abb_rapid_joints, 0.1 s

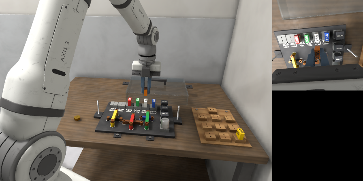R joints 2 24 104 0 52 -23, 572 -15 112, 0 0 -100, 36 -93 0, 13. Torso joints 469. Base. Camera -94 -317 458, 80 42 -43, 47 -88 1
MoveAbsJ [1.7,24.3,104.2,-0.1,51.5,-22.6], vmax, fine, tool0;
g_MoveTo 12.7;
Set_torso [468.7];
Set_base [0.0,0.0,0.0];

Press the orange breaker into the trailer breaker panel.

MoveAbsJ [-4.5,24.4,105.8,0.0,49.8,-16.8], vmax, fine, tool0;
g_MoveTo 0.0;
Set_base [-0.3,0.0,0.0];
